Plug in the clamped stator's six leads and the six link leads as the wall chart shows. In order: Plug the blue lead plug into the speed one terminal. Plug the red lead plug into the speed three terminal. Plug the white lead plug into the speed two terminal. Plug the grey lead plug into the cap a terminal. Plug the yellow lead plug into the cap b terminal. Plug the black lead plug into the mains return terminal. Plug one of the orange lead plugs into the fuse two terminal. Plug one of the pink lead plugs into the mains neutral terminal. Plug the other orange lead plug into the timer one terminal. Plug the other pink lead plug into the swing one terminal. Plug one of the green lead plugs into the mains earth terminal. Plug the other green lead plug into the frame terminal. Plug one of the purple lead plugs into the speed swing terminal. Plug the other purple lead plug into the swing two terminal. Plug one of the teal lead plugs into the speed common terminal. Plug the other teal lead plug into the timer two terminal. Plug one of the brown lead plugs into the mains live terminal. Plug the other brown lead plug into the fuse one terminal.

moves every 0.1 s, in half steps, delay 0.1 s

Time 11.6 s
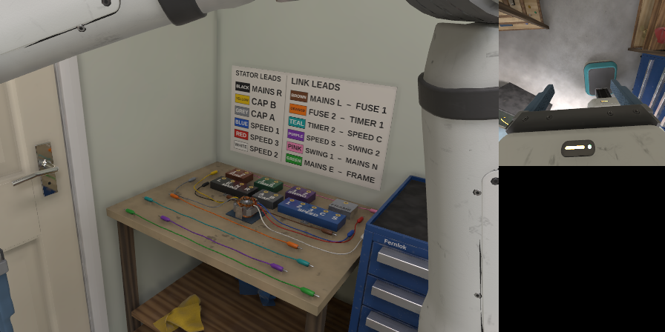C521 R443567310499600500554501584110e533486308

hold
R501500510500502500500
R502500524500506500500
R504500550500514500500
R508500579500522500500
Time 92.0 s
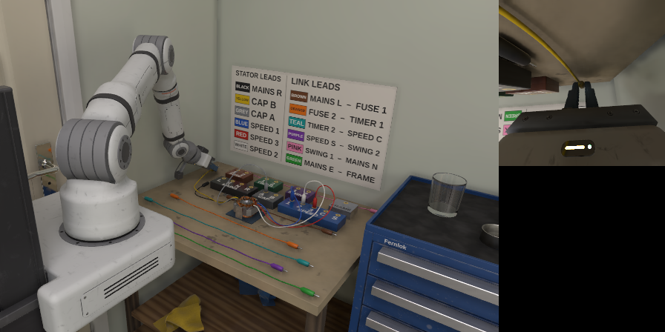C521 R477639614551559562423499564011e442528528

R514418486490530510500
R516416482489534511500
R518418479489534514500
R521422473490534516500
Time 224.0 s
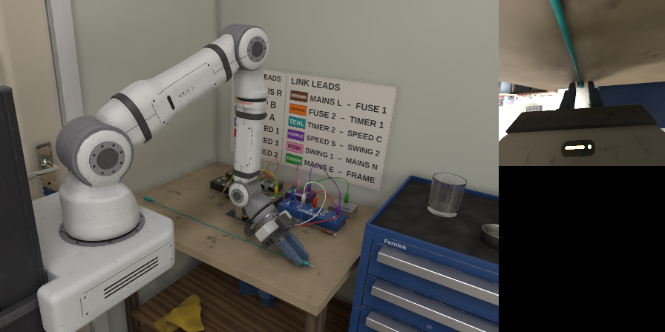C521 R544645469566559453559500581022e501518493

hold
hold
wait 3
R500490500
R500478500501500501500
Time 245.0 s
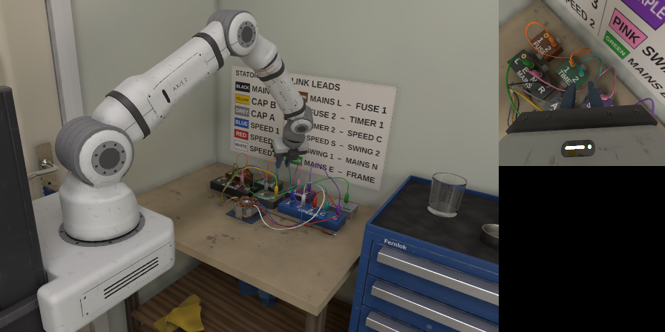C521 R538618573487584552596496529023e495511494

R509404469476484482500
R511404460475484480500
R513410451472484480500
R514420435472482480500
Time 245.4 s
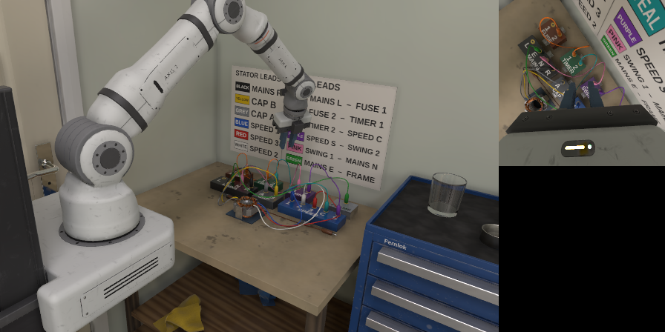C521 R539601567493592538591490540023e487499489

R519438417473482479500
R520460401473482479500
R520482395475484480500
R520504393473484482500
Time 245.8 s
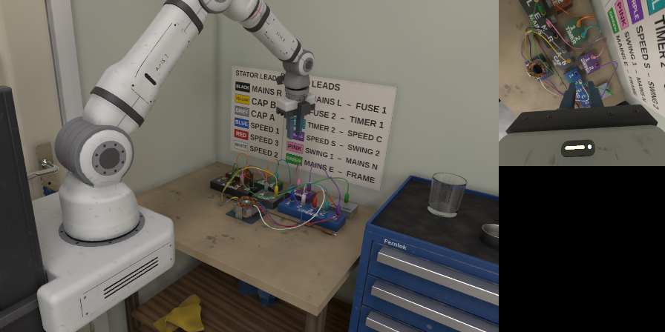C521 R543587548506598517582485555023e481488481

R522526397472482480500
R522548405473482479500
R519568422473482479500
R516586439472484480500
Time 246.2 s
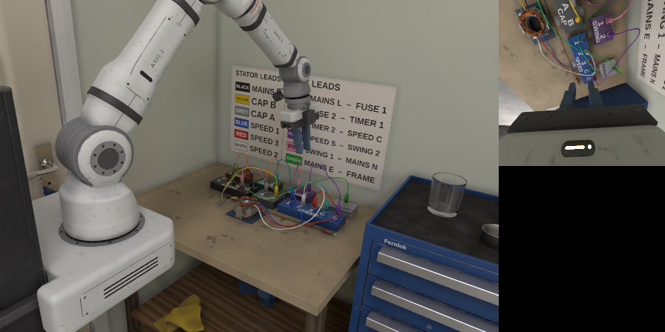C521 R548593527520598500573485567023e479484476

R514596458472484480500
R514600472475482480500
R514600480475482480500
R513598484473482479500
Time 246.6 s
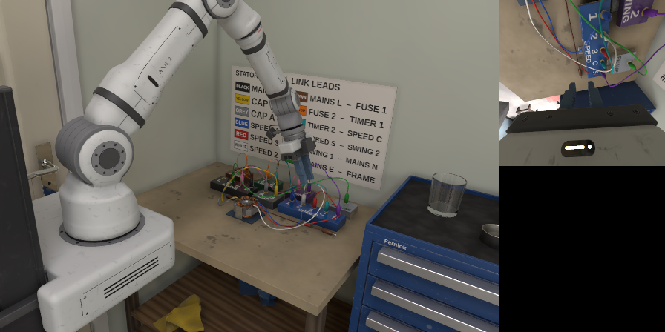C521 R551614518535592484562490578023e484491482

R511588489473482479500
R511572492476482479500
R509550494479486482500
R506532494483490486500
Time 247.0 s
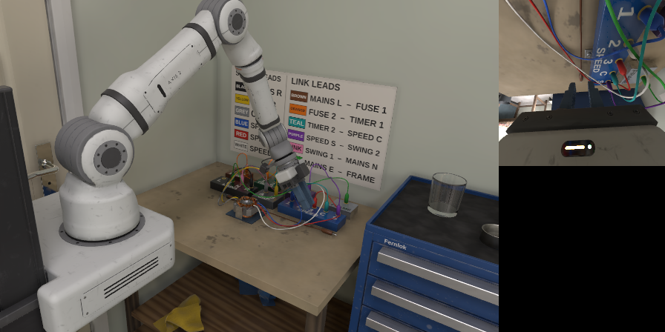C521 R553631516551582473550497586023e489504494

R503516497490492490500
R501506499496496496500
hold
hold
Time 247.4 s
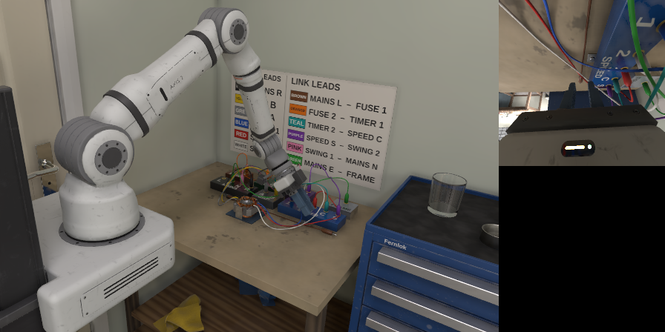C521 R554635516556577470547500588023e489510498

R514504489
R533510476500502500500
R545522466
R550530465500502500500
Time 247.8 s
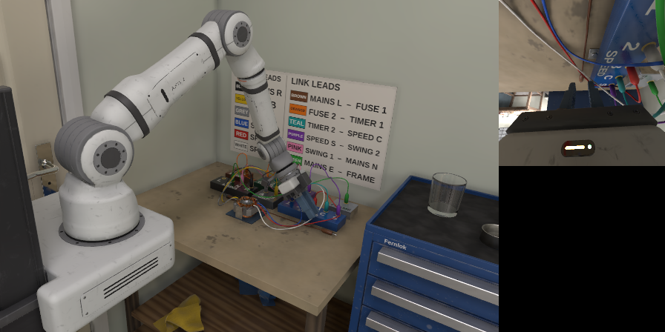C521 R559636512556577469548500588023e492511497

R540536472
R526538483501502499500
R511532492
R504522496
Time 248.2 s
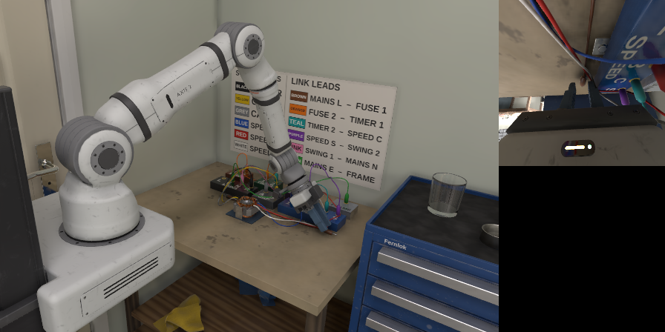C521 R566643508556577469549500587023e499517495

R501512499
hold
hold
R500504500499500501477
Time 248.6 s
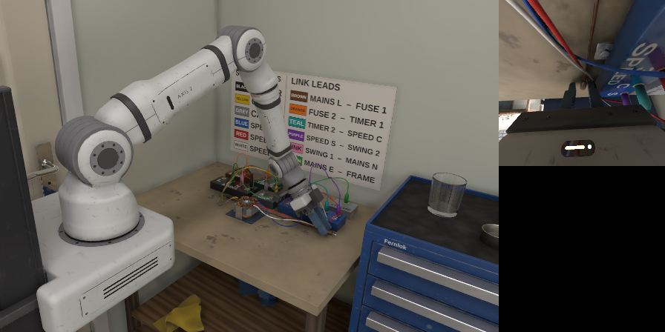C521 R566645507556577469549499587023e500519495

hold
hold
hold
hold
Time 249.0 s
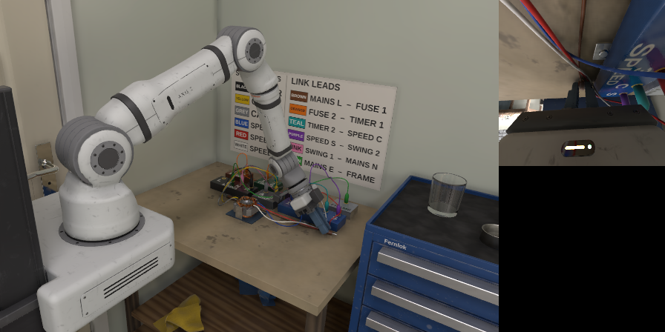C521 R566645507556577469549499587012e500519495

hold
R500496494
R504484490
R510464484
R516446479
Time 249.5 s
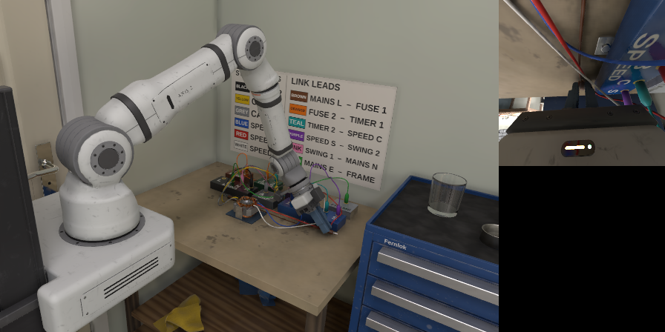C521 R567643506556577469549500587011e500518494

R520432475
R521426470500498500500
R520422469501498501500
R517422466501496504500
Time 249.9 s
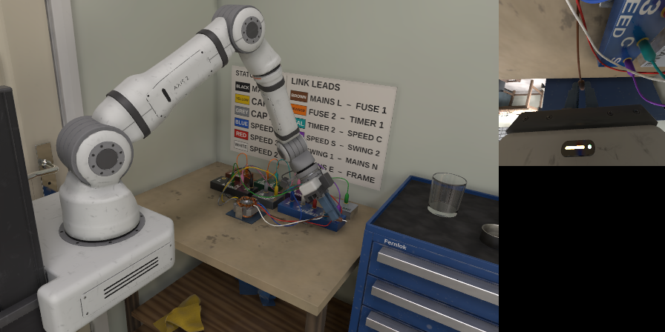C521 R571629500556577470548500588011e498508487

R514422466501496504500
R511422466501496504500
R507420467501496504500
R503420466501496504500
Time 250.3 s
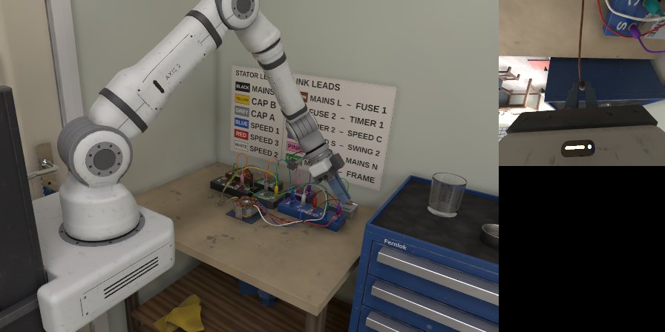C521 R574612493555579472545500589011e494496477

R499420467501496504500
R496422467501496504500
R493422467501496504500
R492420469501496504500
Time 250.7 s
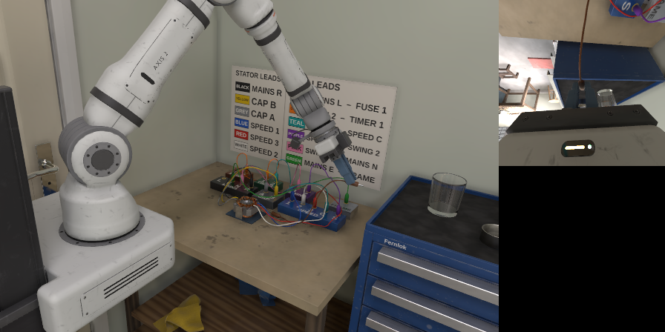C521 R573595486553581475542500591011e486484467

R489420469501496504500
R486422469501496504500
R485422470501496504500
R483420472501496504500
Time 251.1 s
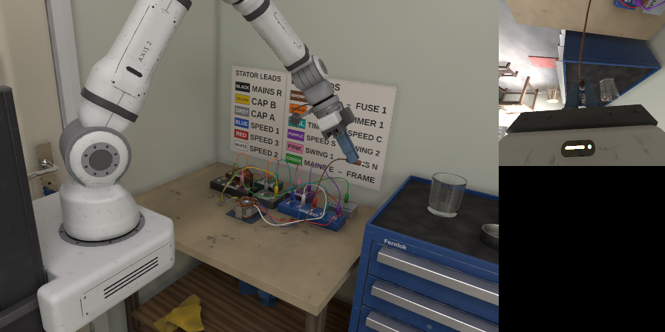C521 R571578480551583478539500592011e476475458

R480420472501496504500
R477422472501496504500
R477424472501496504500
R477428474501496504500
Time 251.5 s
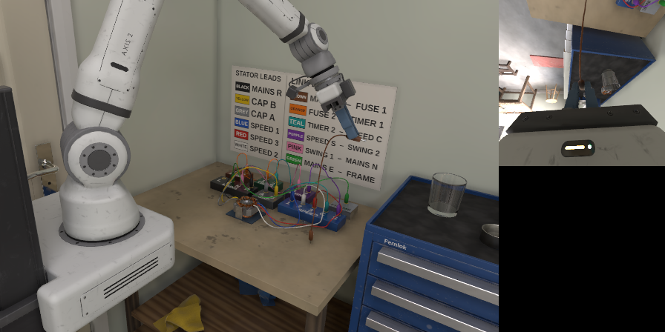C521 R566561473550585481536500593011e465469450

R482438479501496504500
R483450483501498504500
R489466489501498504500
R493480493
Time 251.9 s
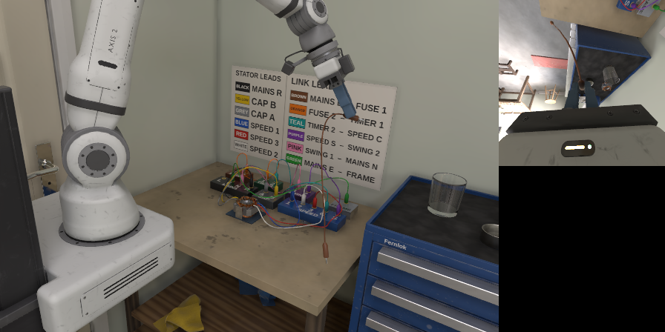C521 R562550469548586483534500594011e456465444

R497490497
hold
hold
hold
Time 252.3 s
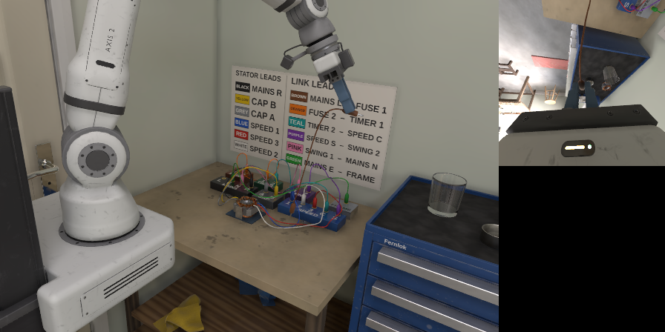C521 R561547469547587484533500594011e454465443

hold
hold
hold
hold
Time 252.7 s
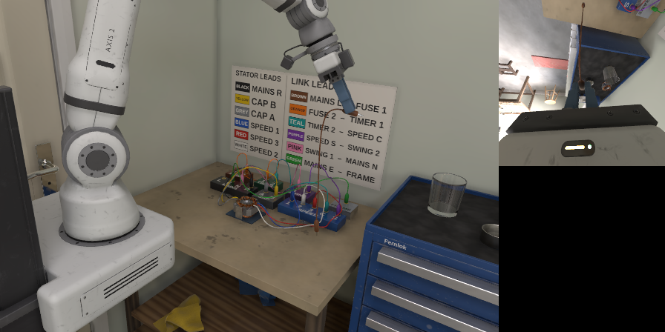C521 R561547469547587484533500594011e454465443

hold
hold
hold
hold
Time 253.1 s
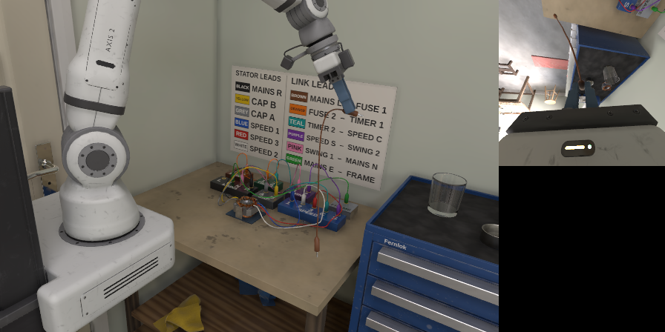C521 R561547469547587484533500594011e454465443

hold
hold
hold
hold
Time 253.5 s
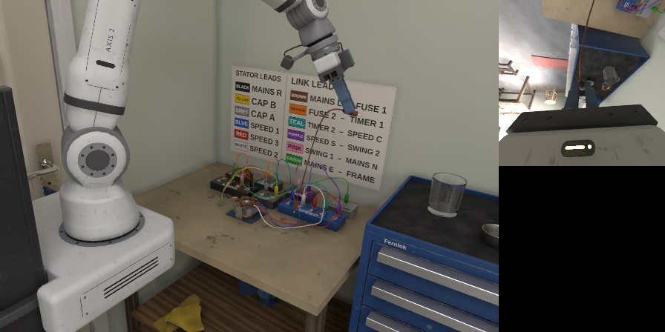C521 R561547469547587484533500594011e454465443

hold
hold
hold
hold
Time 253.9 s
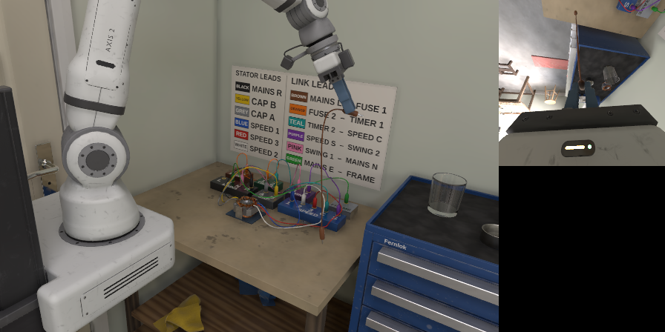C521 R561547469547587484533500594011e454465443

hold
hold
hold
hold
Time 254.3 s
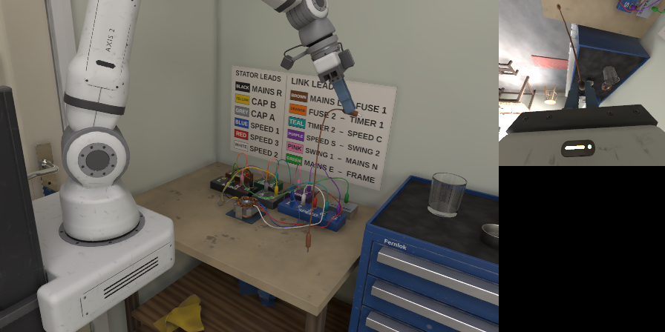C521 R561547469547587484533500594011e454465443

hold
hold
hold
hold
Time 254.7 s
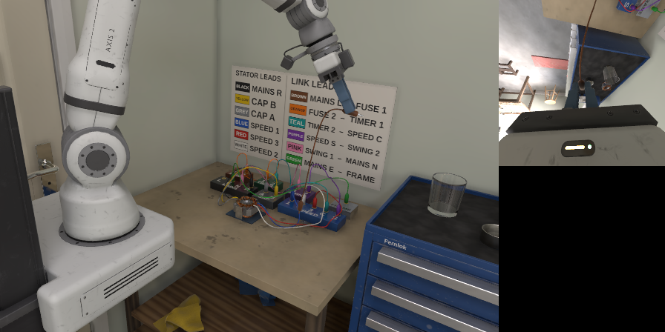C521 R561547469547587484533500594011e454465443

hold
hold
hold
hold
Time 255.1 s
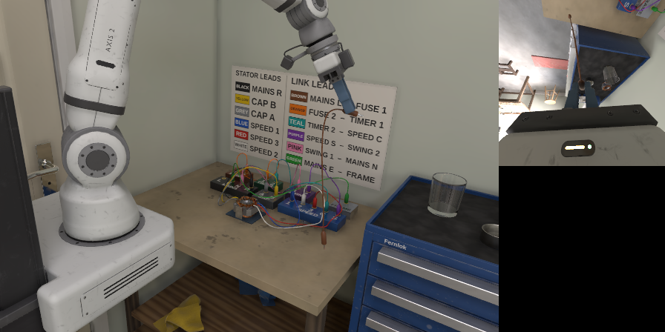C521 R561547469547587484533500594011e454465443

hold
hold
hold
hold
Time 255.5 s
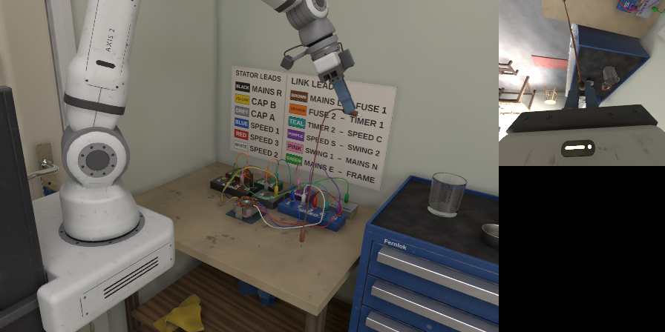C521 R561547469547587484533500594011e454465443

hold
hold
hold
hold
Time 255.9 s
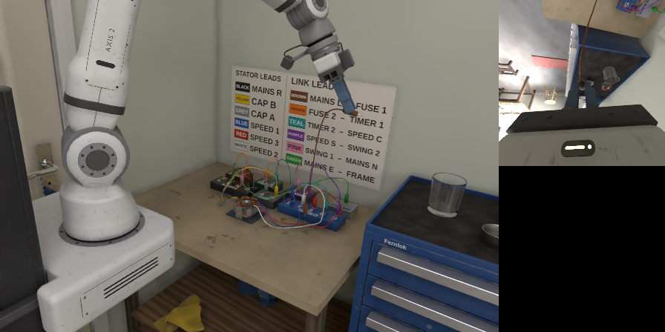C521 R561547469547587484533500594011e454465443

hold
hold
hold
hold
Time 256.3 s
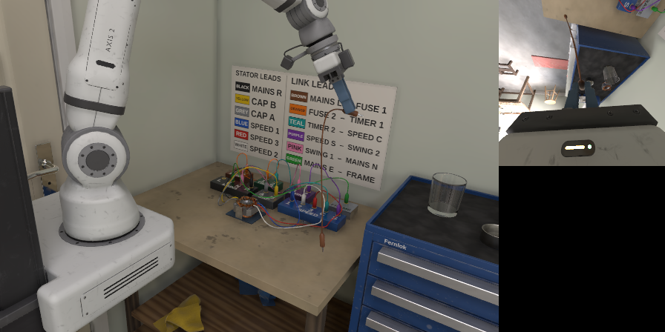C521 R561547469547587484533500594011e454465443

hold
hold
hold
hold
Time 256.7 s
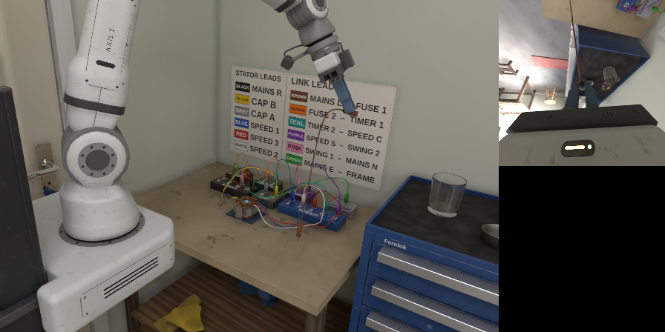C521 R561547469547587484533500594011e454465443

hold
hold
hold
hold
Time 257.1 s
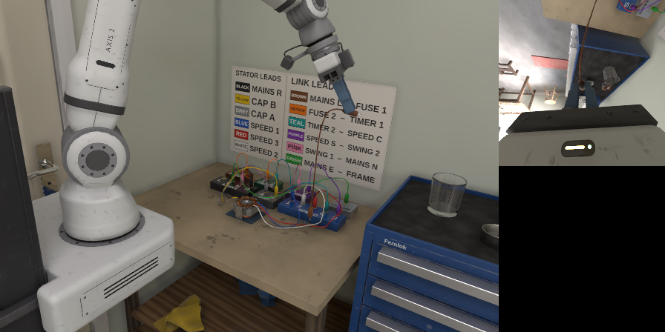C521 R561547469547587484533500594011e454465443

hold
hold
hold
hold
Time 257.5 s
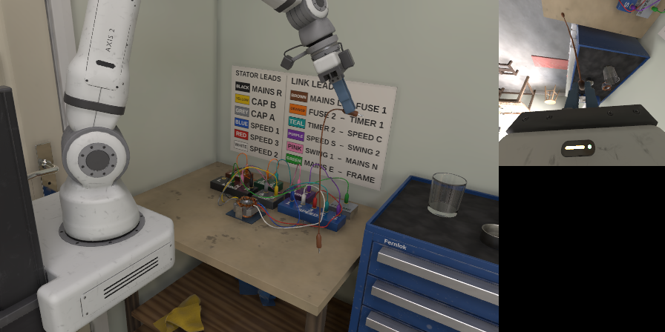C521 R561547469547587484533500594011e454465443

hold
hold
hold
hold
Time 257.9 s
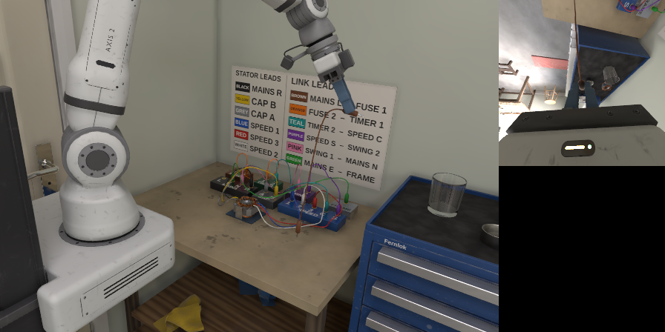C521 R561547469547587484533500594011e454465443

hold
hold
hold
hold
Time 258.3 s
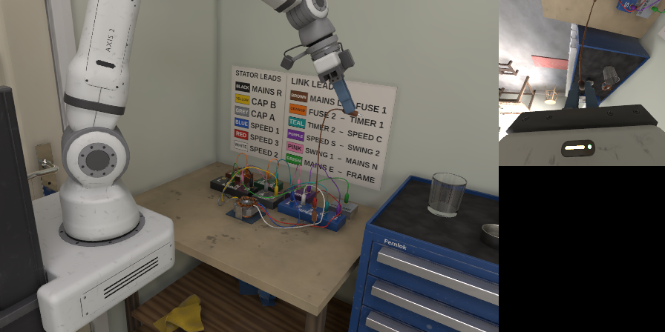C521 R561547469547587484533500594011e454465443

hold
hold
hold
hold
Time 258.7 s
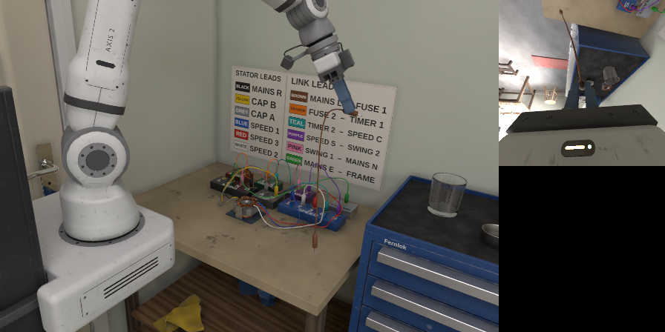C521 R561547469547587484533500594011e454465443

hold
hold
hold
hold
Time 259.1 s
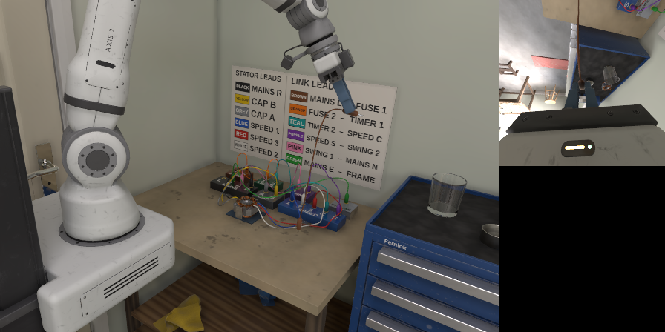C521 R561547469547587484533500594011e454465443

hold
hold
hold
hold
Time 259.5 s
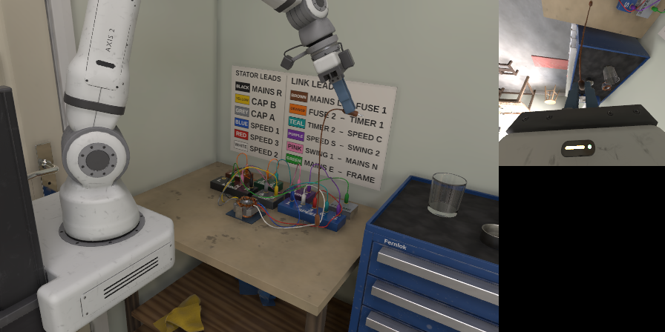C521 R561547469547587484533500594011e454465443

hold
hold
hold
hold
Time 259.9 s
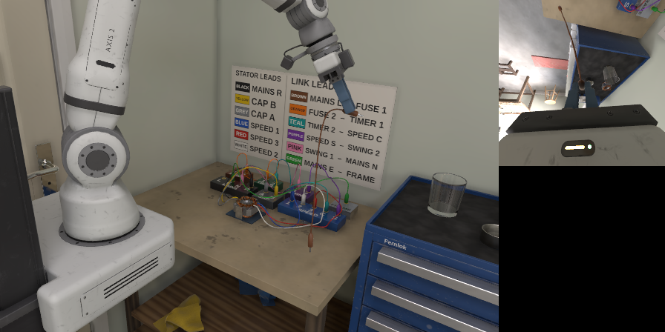C521 R561547469547587484533500594011e454465443

hold
hold
hold
hold
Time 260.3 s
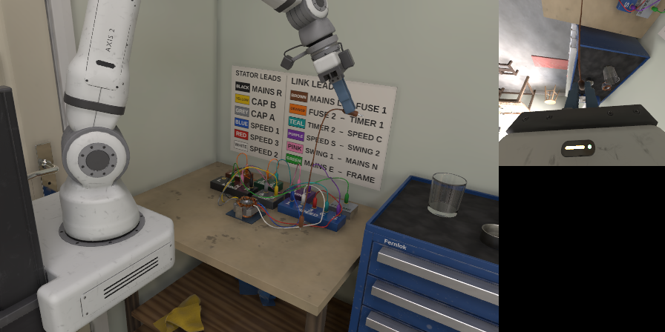C521 R561547469547587484533500594011e454465443

hold
hold
hold
hold
